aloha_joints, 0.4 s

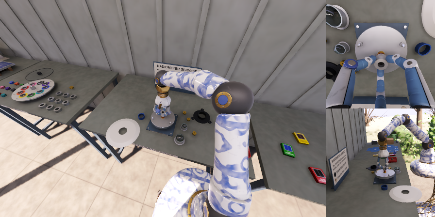R joints -10 38 42 85 -26 67 -5, 468 308 109, -1 -1 -100, 49 87 -1, 26, tips 0 -20 147, 19 11 146, -18 10 147. Torso joints 500. Base. Head 17 48. Camera 16 174 672, 64 19 -74, 29 -96 0
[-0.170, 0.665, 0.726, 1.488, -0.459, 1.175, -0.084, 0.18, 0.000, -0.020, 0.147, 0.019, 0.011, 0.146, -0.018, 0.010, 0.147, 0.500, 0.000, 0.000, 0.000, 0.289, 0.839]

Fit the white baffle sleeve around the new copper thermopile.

[-0.175, 0.677, 0.717, 1.502, -0.468, 1.150, -0.077, 0.08, 0.000, -0.011, 0.143, 0.009, 0.005, 0.142, -0.006, 0.004, 0.141, 0.500, 0.000, 0.000, 0.000, 0.287, 0.839]
